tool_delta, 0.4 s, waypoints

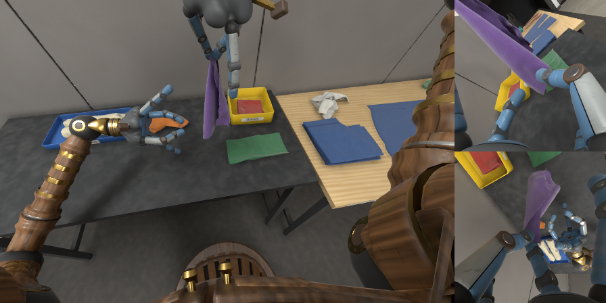R -32 209 446, -15 94 31, -91 0 -42, 0, tips 0 -4 179, 115 0 177, -9 7 182, -115 0 177. L -167 445 429, 98 14 17, 17 0 -99, 32, tips 0 26 179, 146 0 158, 0 -26 179, -145 0 158. Base. Head -10 54. Camera 648, 0 81 58, 100 0 0

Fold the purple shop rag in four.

R500502500511500530500t500512492i500500500m509474486r500500500 L498500499500500500501t500500500i500500500m500500500r500500500 B500500500
